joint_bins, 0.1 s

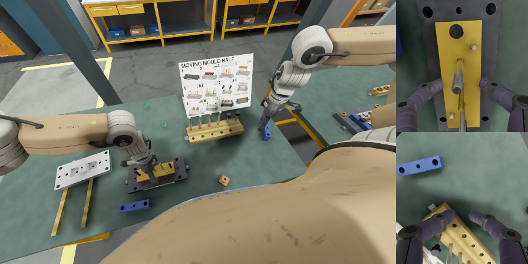R joints 112 71 -120 123 -78 1 10, 286 -421 172, 0 0 -100, -64 76 0, 18, tips 0 -18 146, 0 17 147. L joints 86 -3 -118 87 -62 -2 -10, 327 61 52, -2 0 -100, 98 -18 -2, 46, tips 0 31 145, 0 -32 146. Torso joints 615. Base. Head -24 56. Camera 81 -32 632, 51 -23 -83, -41 -91 0

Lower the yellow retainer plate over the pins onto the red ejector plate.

128 128 128 128 128 128 128 37 128 128 128 128 128 128 127 128 127 126 129 128 127 63 128 128 128 128 128 128 128 128 128 128 128 128
